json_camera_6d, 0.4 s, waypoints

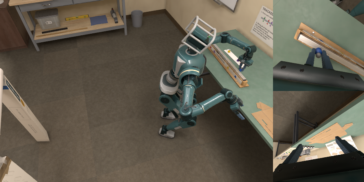R 746 144 1360, 70 62 36, 30 -71 63, 110. L 937 -197 1717, 2 68 74, -52 -62 59, 22. Base. Camera 2086, -3 -67 -74
{"right": {"position": [0.746, 0.144, 1.360], "rotation": [-0.647, 0.333, 0.686, 0.301, -0.714, 0.632], "gripper": 0.110}, "left": {"position": [0.937, -0.197, 1.717], "rotation": [-0.855, 0.396, -0.335, -0.518, -0.621, 0.588], "gripper": 0.022}, "base": [0.000, 0.000, 0.000]}

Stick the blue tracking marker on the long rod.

{"right": {"position": [0.746, 0.144, 1.360], "rotation": [-0.647, 0.333, 0.686, 0.301, -0.714, 0.632], "gripper": 0.110}, "left": {"position": [0.937, -0.192, 1.725], "rotation": [-0.855, 0.396, -0.335, -0.518, -0.621, 0.588], "gripper": 0.020}, "base": [0.000, 0.000, 0.000]}
